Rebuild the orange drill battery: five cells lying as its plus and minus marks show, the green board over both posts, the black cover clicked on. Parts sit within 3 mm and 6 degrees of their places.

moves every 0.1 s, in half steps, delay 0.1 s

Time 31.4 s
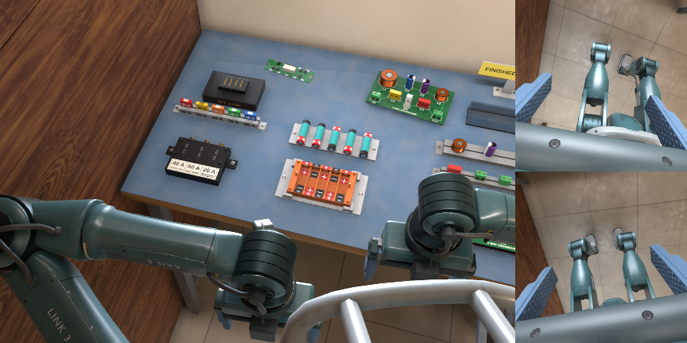C555 R551692331500600501598501482110e622656316 L498693313499600500598501482110e424641325

hold
B501500497
B505500487
B510501475
B516501462
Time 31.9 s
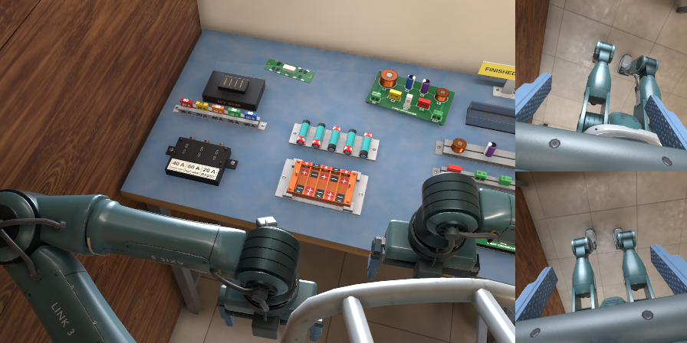C555 R554692332500600501598501478110e625656314 L500693315499600500598501479110e427641331

B520501451
B524500442
B527500434
B529500429
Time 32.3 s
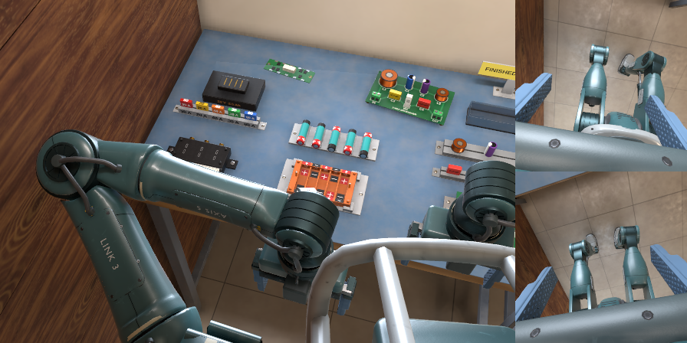C555 R570692336500600501592501462110e637656306 L514693329499600500593501462110e445641356

B530501425
B531501423
B530500423
B529500427
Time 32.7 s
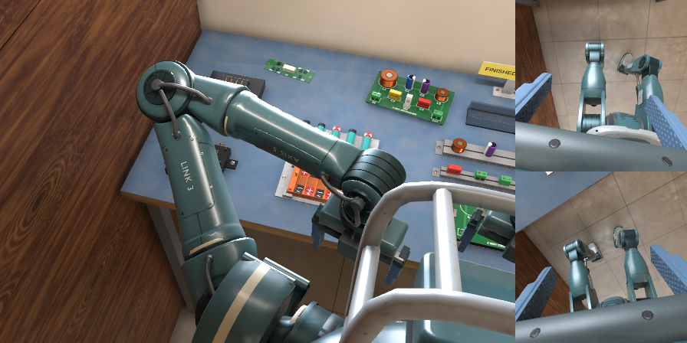C555 R592692337500600501582501442110e650656293 L536693342499600500582501443110e474641385

B528500431
B525500440
B521500449
B516501459
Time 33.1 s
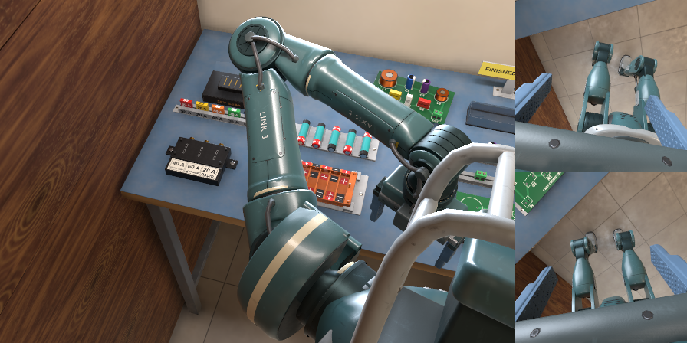C555 R610692334500600501569501428110e659656279 L556693349499600500570501428110e503641402

B511501470
B506500483
hold
hold
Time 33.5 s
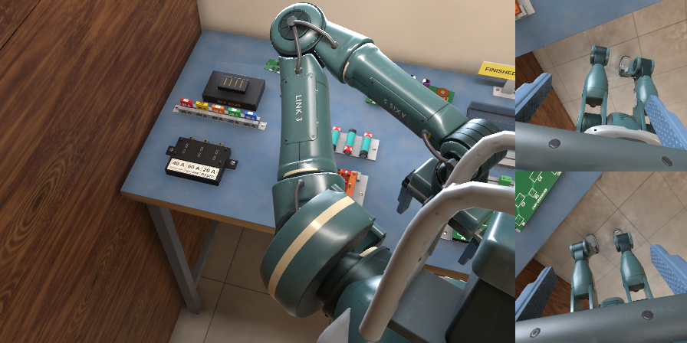C555 R615692331500600501565501424110e661656274 L562693350499600500565501424110e513641407

hold
hold
hold
L499506515500476500464
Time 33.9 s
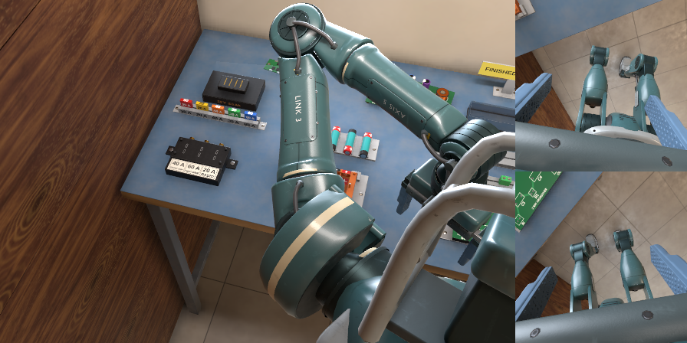C555 R615692331500600501565501424110e661656274 L562693350499600500565501424110e513641406

L496512533498452499500
L493520557498440499500
L492526578500436500500
L489534601500436500500
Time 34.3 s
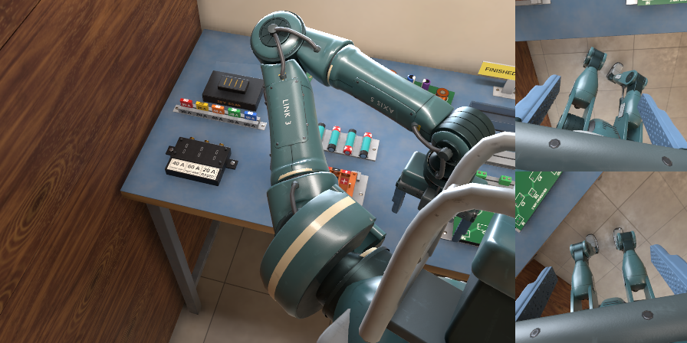C555 R615692331500600501565501424110e661656274 L561697361500600499590500457082e501647407

L487540617502436501500
L485544625502434501500e423540483
L486544625502434501500e438528483
L487542624503436499500
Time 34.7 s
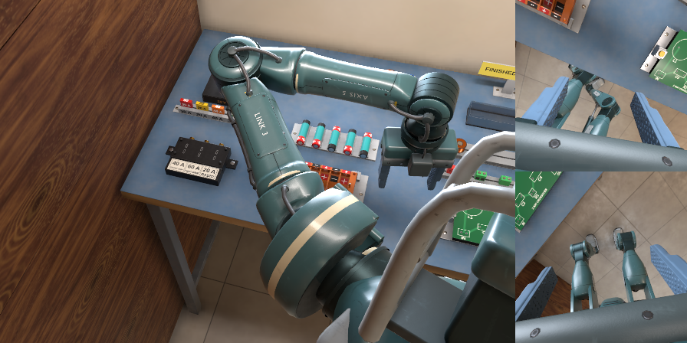C555 R615692331500600501565501424110e661656274 L558706387500600499600500504074e485656404

L486544625503434499500
L486544625500436500500
L488544626500434500500
L489550624503434499500
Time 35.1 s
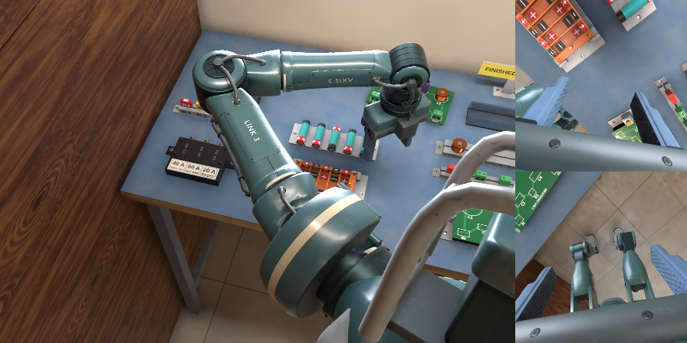C555 R615692331500600501565501424110e661656274 L554716413500600499586501550074e481660402

L490558616503434499500
L492564589502436501500
L496564561502436501500
Re500502500 L500554534503438499500e517502506
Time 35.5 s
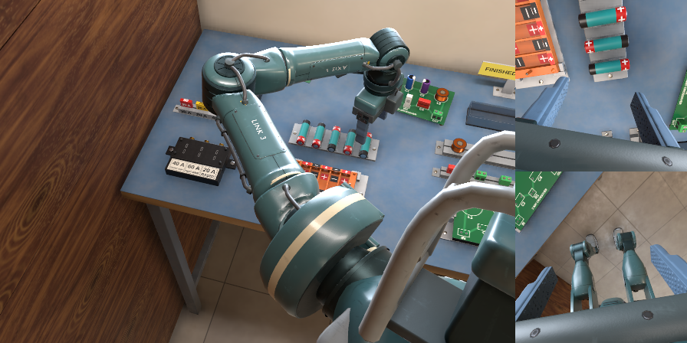C555 R615692331500600501565501424110e661656274 L552729433499600499553501585074e484662404

L503540514501446498500
L504518506501468498500
L502506501
hold
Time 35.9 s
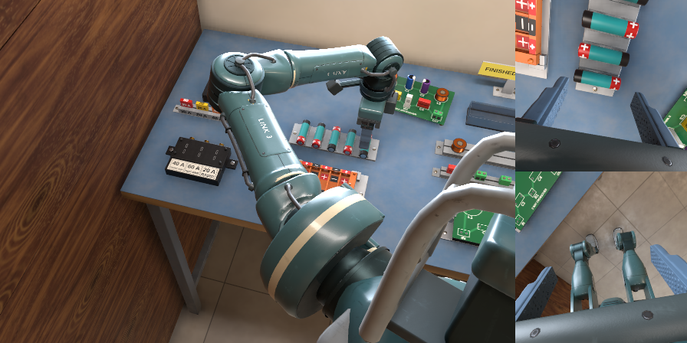C555 R615692331500600501565501424110e661656274 L552734435500600500529500596074e486662405

hold
L501512496
L503524493
L503530493
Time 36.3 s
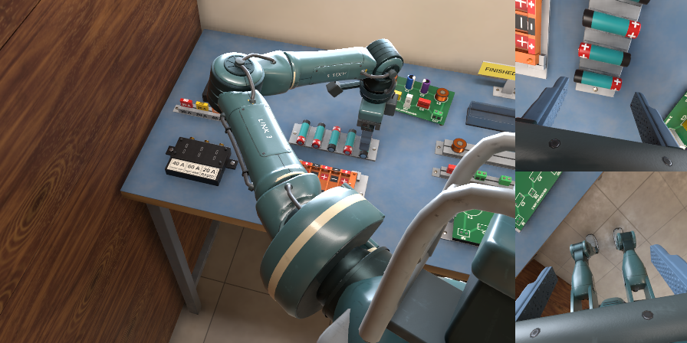C555 R615692331500600501565501424110e661656274 L552737434500600500529500596074e486663405

L502530494
L501526498
L500520500
L500512500
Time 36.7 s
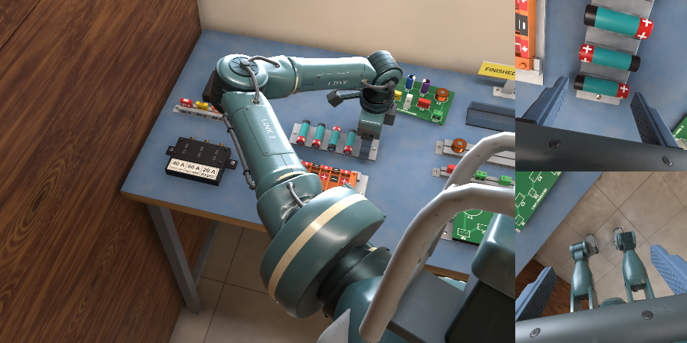C555 R615692331500600501565501424110e661656274 L553742433500600500529500596074e487664405

hold
hold
L500500500500500500497
hold
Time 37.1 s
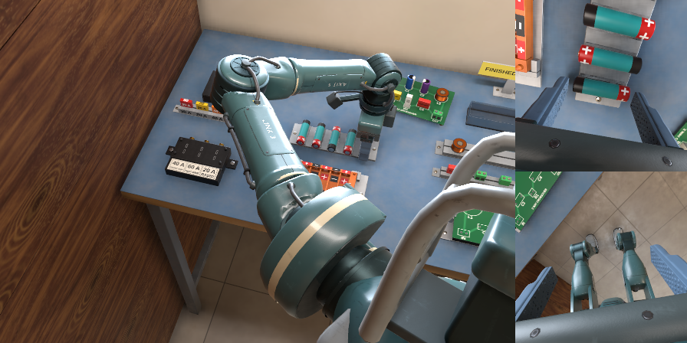C555 R615692331500600501565501424110e661656274 L553743433500600500529500596073e487664405

L500500500500500500479
hold
hold
hold
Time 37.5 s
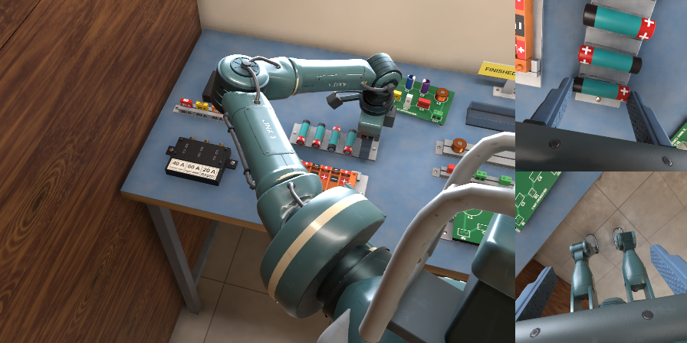C555 R615692331500600501565501424110e661656274 L553743433500600500529500596064e487664405

L500498500
L500484500
L497468497
L486458475
L472456451
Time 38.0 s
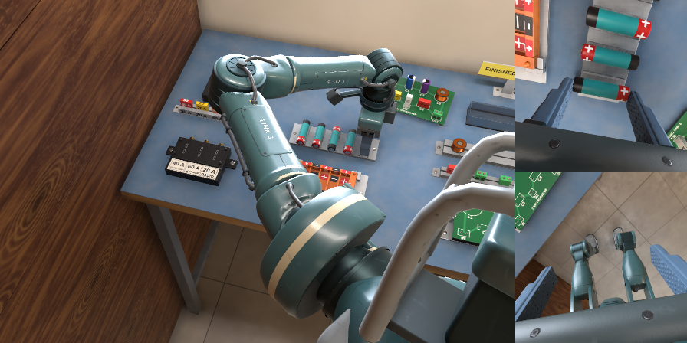C555 R615692331500600501565501424110e661656274 L551737431500600500529500596064e484664404

L457468428
L449488414
L450500412
L455504421
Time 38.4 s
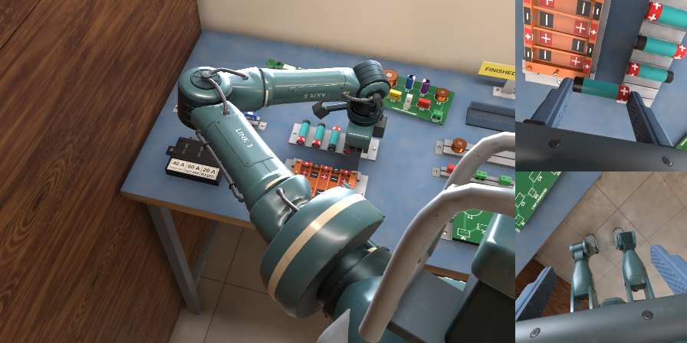C555 R615692331500600501565501424110e661656274 L542733414500600501529499596064e470665396

L468508443
L479510464
L489508483
hold
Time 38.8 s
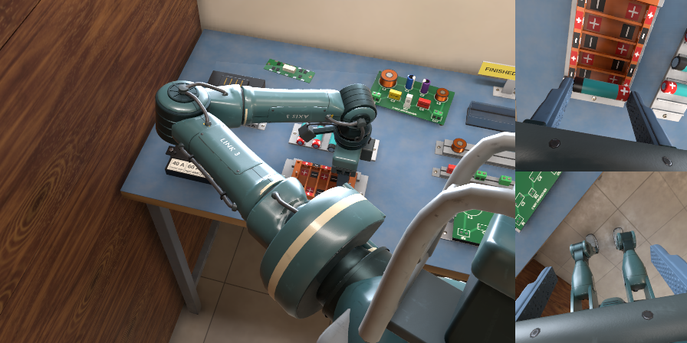C555 R615692331500600501565501424110e661656274 L537735405500600500529500596064e464665392

hold
hold
L502514501
L504528501
L504532501
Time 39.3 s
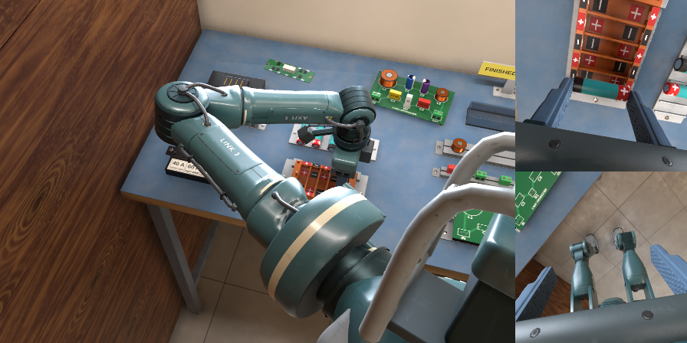C555 R615692331500600501565501424110e661656274 L537737405500600500529500596064e465665393

L502526501
L501520498
L501518498
L500524500
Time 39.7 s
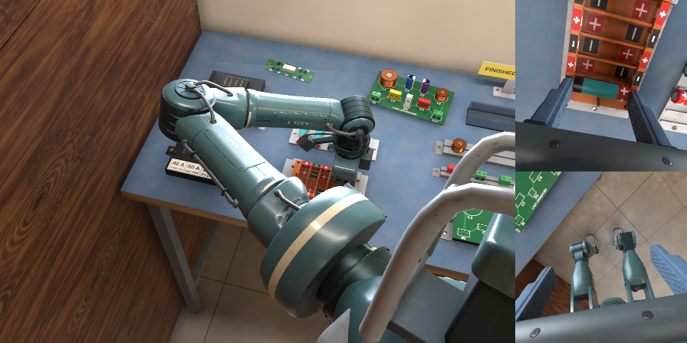C555 R615692331500600501565501424110e661656274 L537741405500600500529500596064e466665393

L500532500
L498530499
L498526499
hold
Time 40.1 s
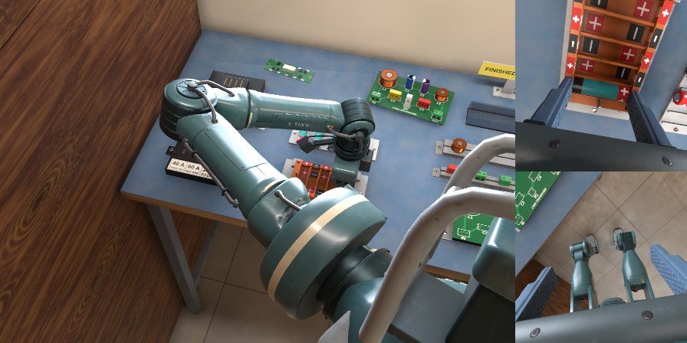C555 R615692331500600501565501424110e661656274 L537742405500600500529500596064e467665394

hold
L500514500
L499502502500500500510
L500500500
L500500500
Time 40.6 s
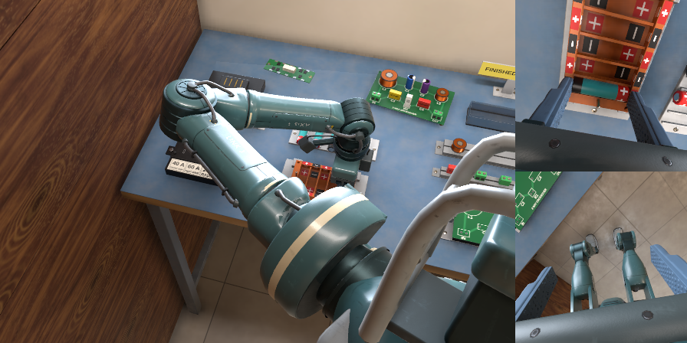C555 R615692331500600501565501424110e661656274 L537742406500600501529500596074e467666394

hold
L502496501
L501484503
L502470507
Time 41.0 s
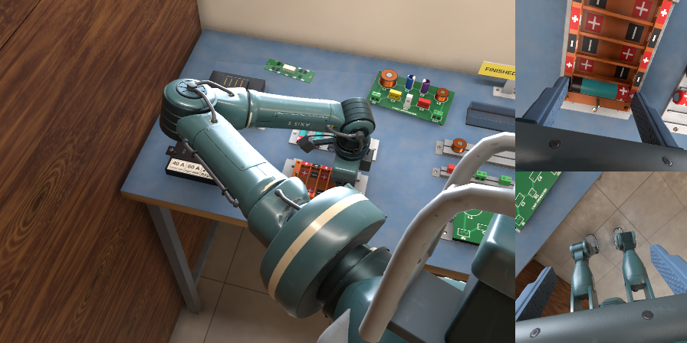C555 R615692331500600501565501424110e661656274 L537741406500600500529500596074e466666394

L507468533
L513474563
L518486582
L518496586
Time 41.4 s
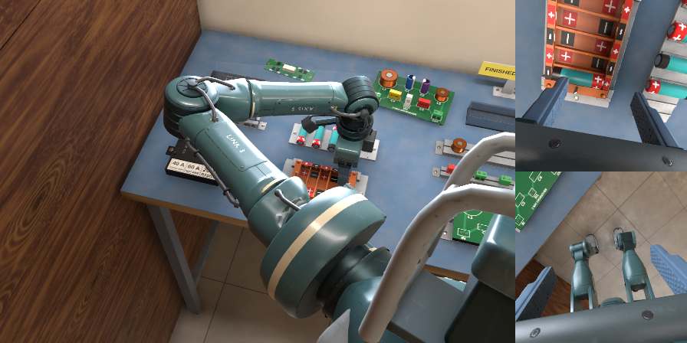C555 R615692331500600501565501424110e661656274 L540736417500600500529500596074e470665396

Re498500499 L518502586e543490527
L518502582
L514504563
L507510539
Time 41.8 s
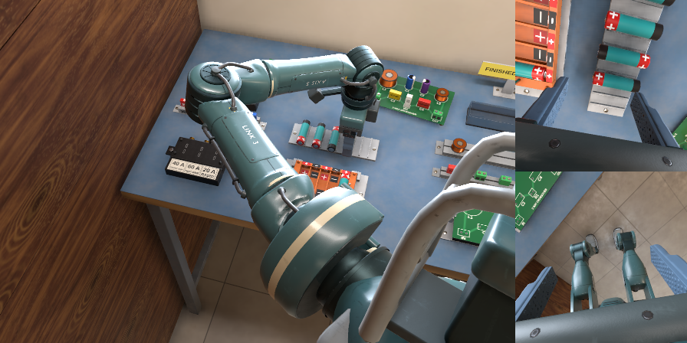C555 R615692331500600501565501424110e661656274 L543736434500600500529500596074e478663401

L503506520
hold
hold
hold
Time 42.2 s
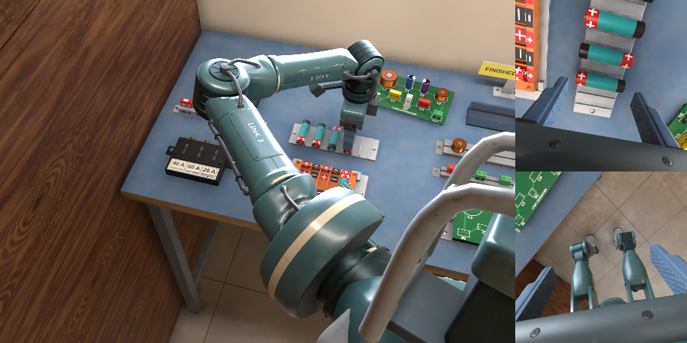C555 R615692331500600501565501424110e661656274 L544737436500600500529500596074e480663402

L501516498500498500500
L501530496
L501530498
L498522499
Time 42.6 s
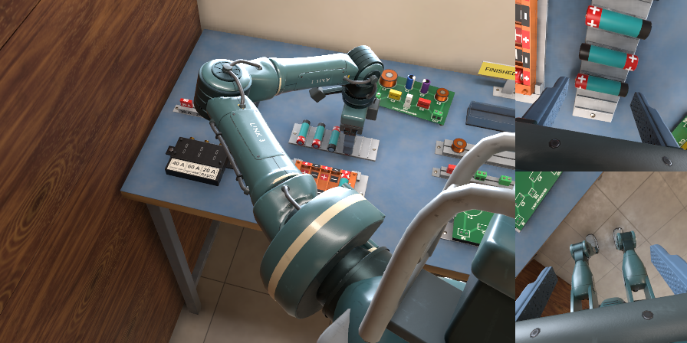C555 R615692331500600501565501424110e661656274 L544741436500600500529500596074e481664402

L500510500
hold
hold
L500502500500500500497
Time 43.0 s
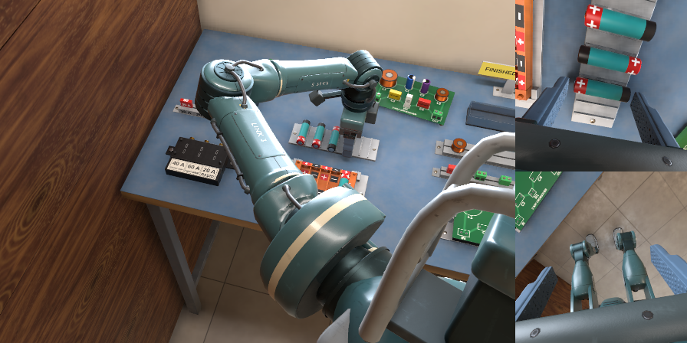C555 R615692331500600501565501424110e661656274 L544743436500600500529500596074e481664402

hold
L500502500500500500481
L500500500
hold
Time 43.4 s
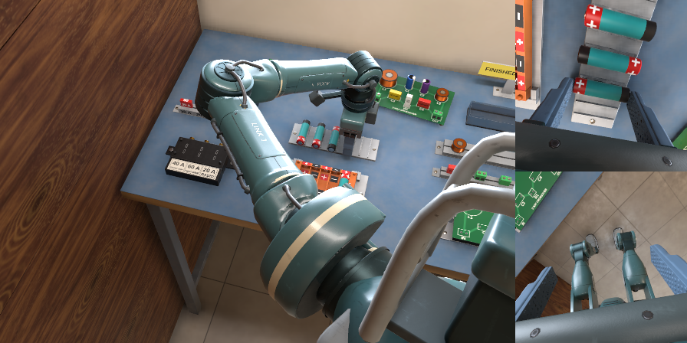C555 R615692331500600501565501424110e661656274 L544743436500600500529500596064e481664402

hold
L500492500
L500476500
L493462485
L483456459
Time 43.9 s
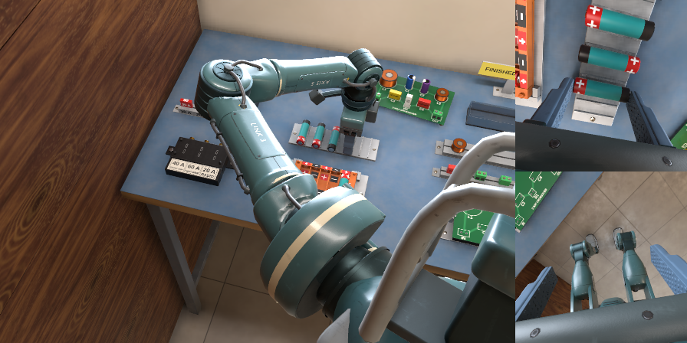C555 R615692331500600501565501424110e661656274 L544740435500600500529500596064e479664401

L473462436
L465480418
L461494410
L463502413
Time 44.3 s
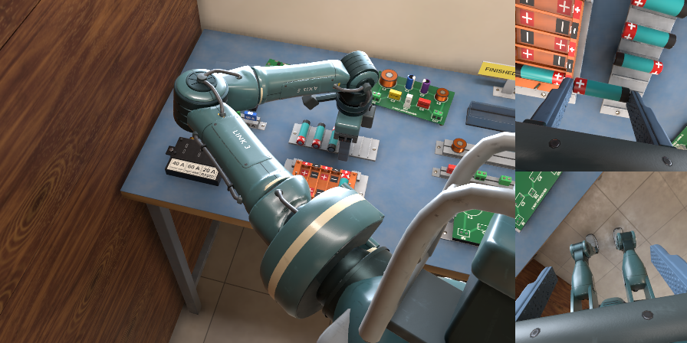C555 R615692331500600501565501424110e661656274 L538733421500600501529499596064e467665394

L470504428497500501500
L480508452
L489508472
hold
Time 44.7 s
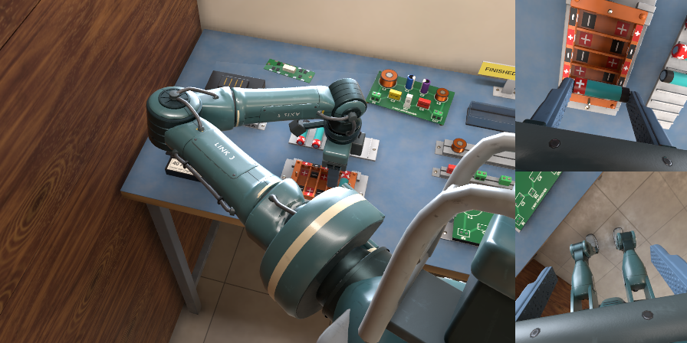C555 R615692331500600501565501424110e661656274 L532735407500600500529500596064e461666389

hold
hold
L498516499
L498532499
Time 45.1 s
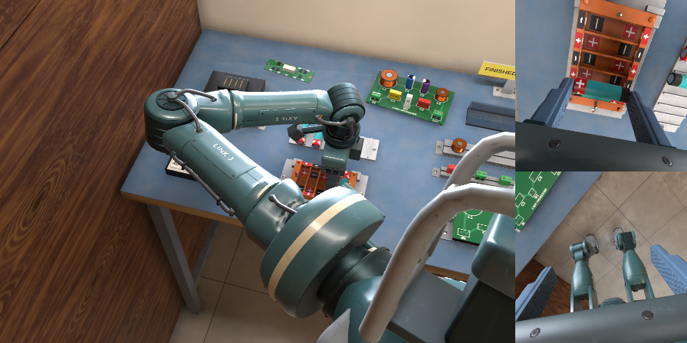C555 R615692331500600501565501424110e661656274 L532735407500600500529500596064e461666389

L498534499
L500526500
L501522498
L501520498
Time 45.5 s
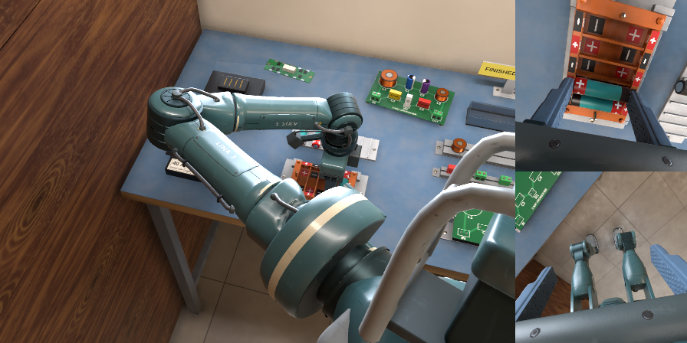C555 R615692331500600501565501424110e661656274 L532742407500600500529500596064e462666390

L498524499
L498532499
hold
L496530499
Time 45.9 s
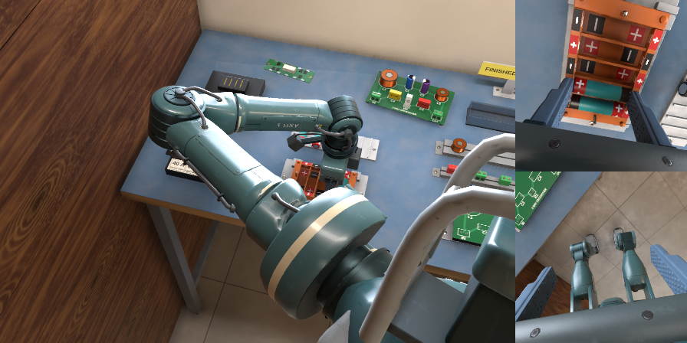C555 R615692331500600501565501424110e661656274 L532743407500600500529500596064e462666390

hold
hold
L498516499
L500504500500498500510
L500500500
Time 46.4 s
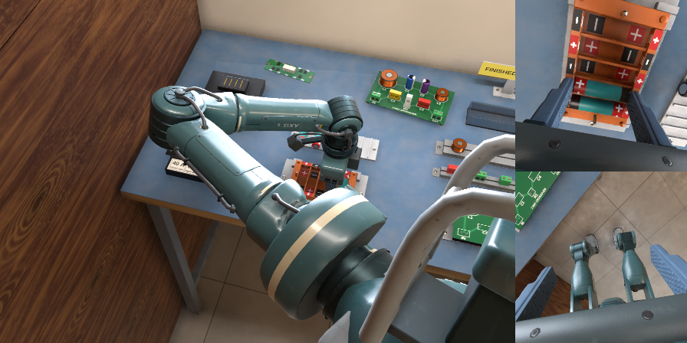C555 R615693331500600501565501424110e661656274 L532743407500600500529500596064e462666390

hold
hold
L500498500501500498500
L499484502
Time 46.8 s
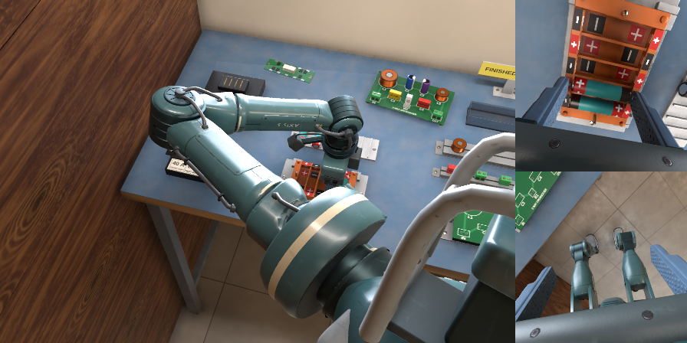C555 R615692331500600501565501424110e661656274 L532743406500600500528500596074e462666390

L501470509
L504468536
L509472567
L510484585
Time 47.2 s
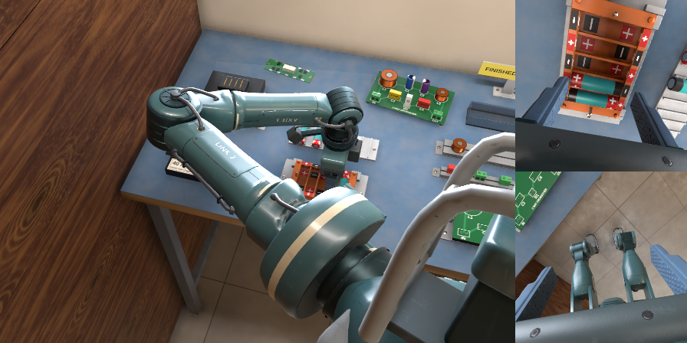C555 R615692331500600501565501424110e661656274 L532737412500600500528500596074e463665391

L511496590500502500500
L511502590
L508504585
L505506564
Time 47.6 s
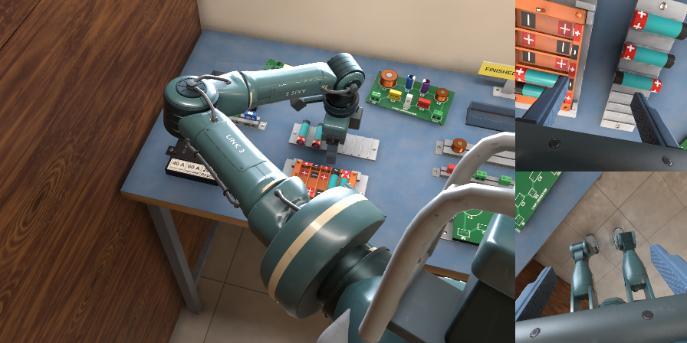C555 R615692331500600501565501424110e661656274 L534736431500600499529500596074e471665397

L504508540e523494517
L503504520
L502502507
hold
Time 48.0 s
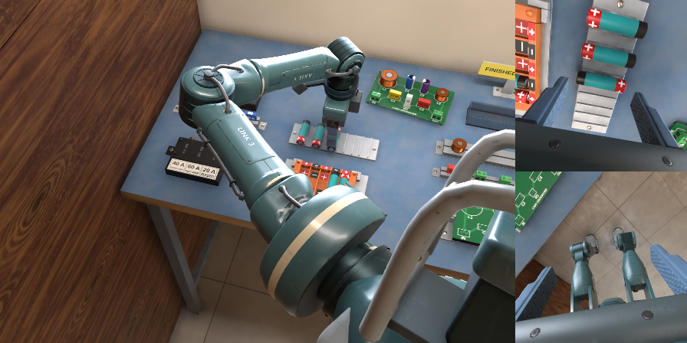C555 R615692331500600501565501424110e661656274 L535737439501600500529500596074e474664399

hold
hold
hold
L501514498
L501528498499500502500
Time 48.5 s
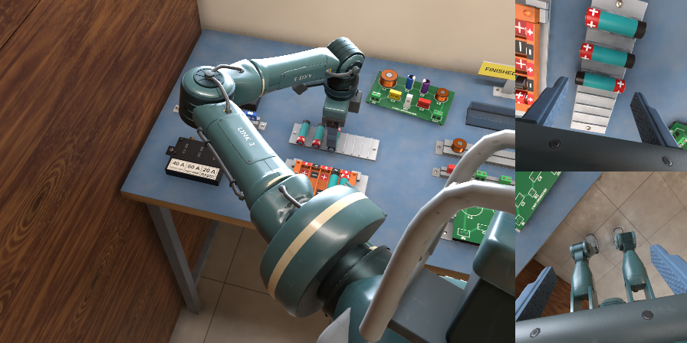C555 R615692331500600501565501424110e661656274 L535737439501600500529500596074e474664399

L500528500
L500520500
L501510498
hold
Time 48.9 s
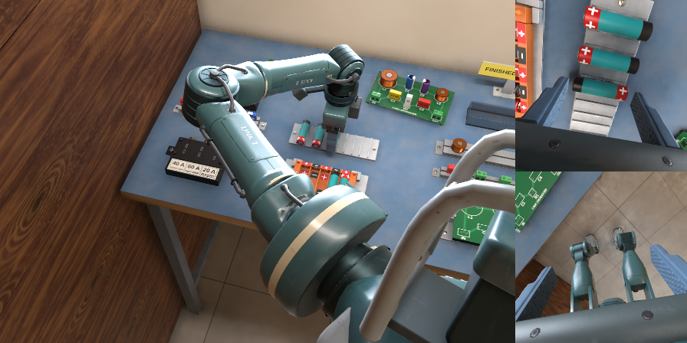C555 R615692331500600501565501424110e661656274 L535742438500600500529501596074e475665400

hold
L500500500500500500497
hold
L500502500500500500481
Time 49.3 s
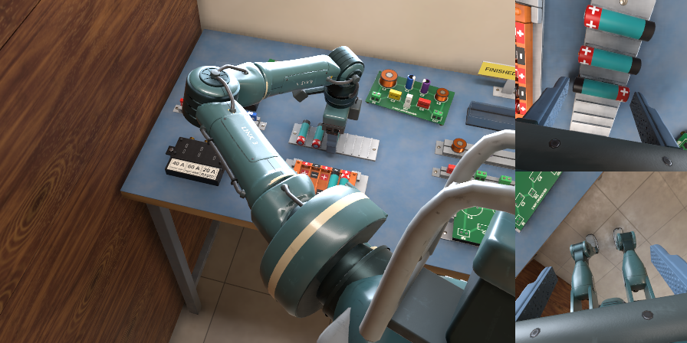C555 R615692331500600501565501424110e661656274 L535743438500600500529500596071e475665400

hold
hold
hold
L500500500
L498486499
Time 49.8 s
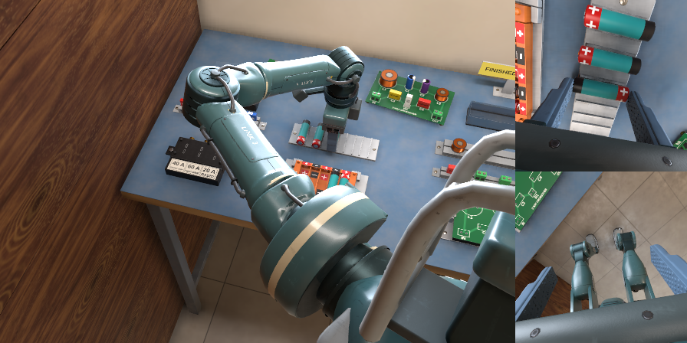C555 R615692331500600501565501424110e661656274 L535743438500600500529500596064e476665400

L498470495
L491458473
L484456447
L477472421
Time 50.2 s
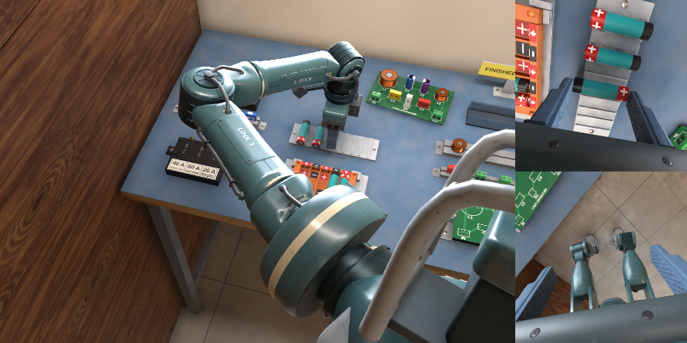C555 R615692331500600501565501424110e661656274 L534736434500600500529500596064e470664396

L473488408e444510457
Re502504501 L471498408e448516457
L475502415
L483506438
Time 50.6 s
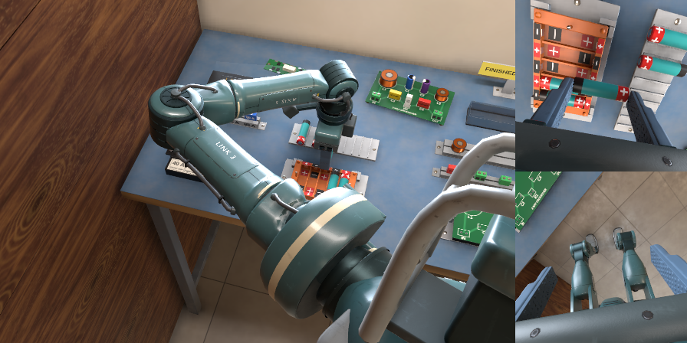C555 R615692331500600501565501424110e661656274 L528733415500600500529500596064e459666387

L488510459
L494506481
hold
hold
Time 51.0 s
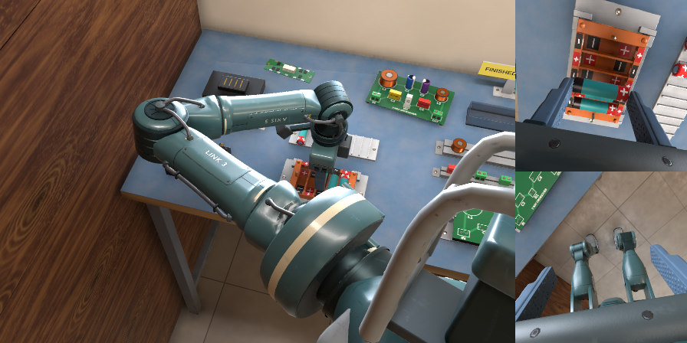C555 R615692331500600501565501424110e661656274 L526735408500600500529500596064e456667384

hold
L501514503500498500500
L500530504
L501532503501498498500
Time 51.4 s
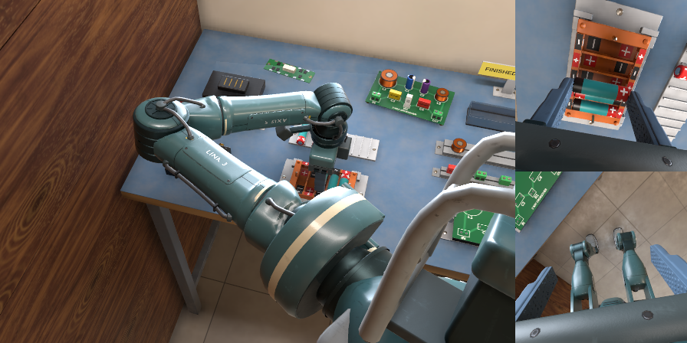C555 R615692331500600501565501424110e661656274 L526738408500600500528501596064e457666385

L500526500
L500520500
L500520500
L500526500
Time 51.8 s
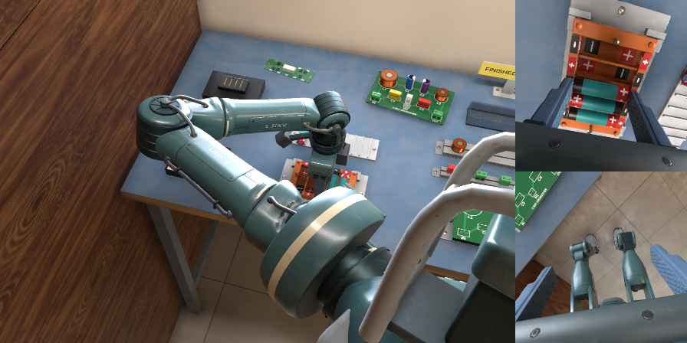C555 R615692331500600501565501424110e661656274 L526742408500600500528500596064e458666386

L500532500
L498528499
L497528501
hold
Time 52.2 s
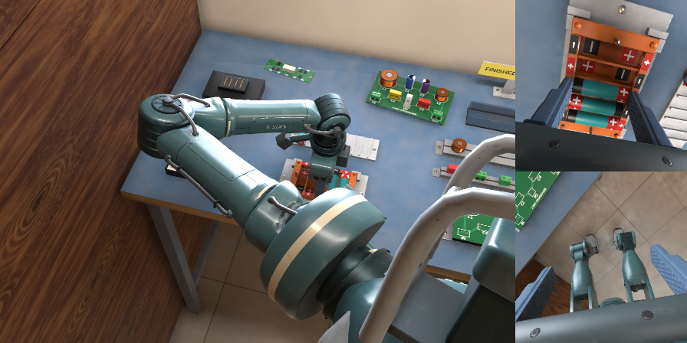C555 R615692331500600501565501424110e661656274 L527742408500600500528500596064e458666386

hold
L499512502
L499502502500500500510
L500498500
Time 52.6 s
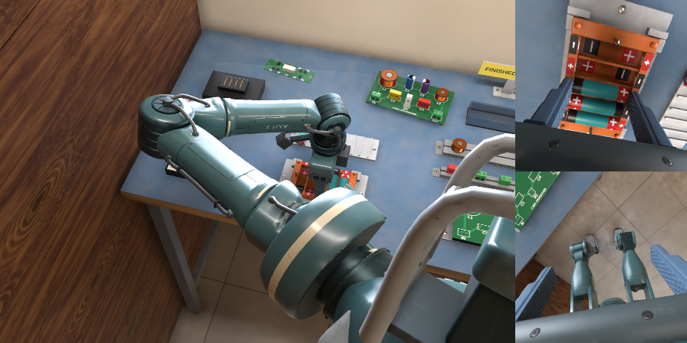C555 R615693331500600501565501424110e661657274 L527742408500600500528500596064e458666386

L500498500
hold
L499498502
L499484502
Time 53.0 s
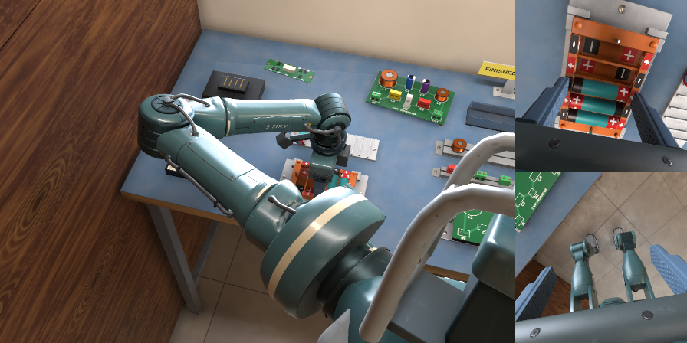C555 R615692331500600501565501424110e661656274 L527742408500600500528500596074e458666386

L502470507
L502468535
L500474568
L500486590
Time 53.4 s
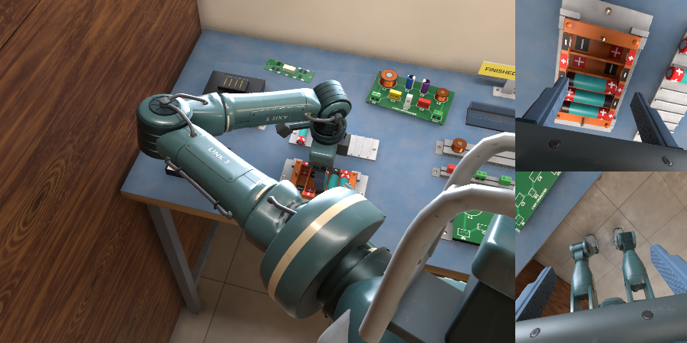C555 R615692331500600501565501424110e661656274 L526736416500600500528500596074e459666387

L502496595
L502500595500502500500
L501502588
L499506564
